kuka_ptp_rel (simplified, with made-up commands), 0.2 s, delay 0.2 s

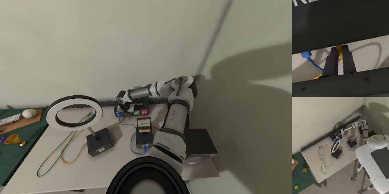R joints 28 103 -116 109 91 -61 71, 687 163 43, 6 0 -100, 12 -99 1, 10. Torso joints 669. Base. Camera 252 3 684, 72 3 -70, 4 -100 0

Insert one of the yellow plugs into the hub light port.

PTP_REL {A1 -0.23, A2 -0.21, A3 0.01, A4 -1.02, A5 0.38, A6 -0.11, A7 -0.85}
GRIP(0.0)
